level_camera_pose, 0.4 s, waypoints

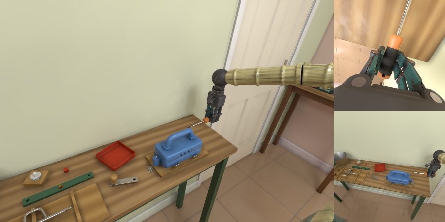R 288 583 887, 0 100 -1, -55 1 83, 34. Base. Camera 1514, 4 53 84, 100 -7 0
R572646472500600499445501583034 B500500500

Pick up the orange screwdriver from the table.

R572649472500600499444501583024
